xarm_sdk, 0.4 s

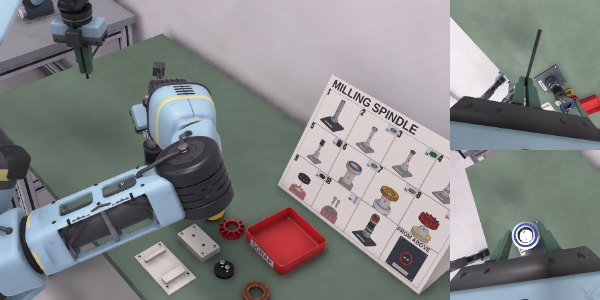R 539 18 202, 17 62 -77, 97 -26 1, 54. L 496 216 272, 1 0 -100, 66 -75 1, 4. Base. Camera -9 -892 1006, 49 59 -64, 77 -64 1
right.set_servo_cartesian([539.4, 18.1, 202.2, 179.4, -39.9, 75.6])
right.set_gripper_position(416)
left.set_servo_cartesian([496.1, 216.4, 271.8, 179.6, -0.2, 41.0])
left.set_gripper_position(33)
base.move(0.0, 0.0, 0.0)

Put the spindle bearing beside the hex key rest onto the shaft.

right.set_servo_cartesian([539.2, 17.6, 169.0, 179.3, -39.9, 75.6])
right.set_gripper_position(339)
left.set_servo_cartesian([496.0, 216.1, 272.0, 179.6, -0.2, 41.0])
left.set_gripper_position(0)
base.move(0.1, -0.1, 0.0)
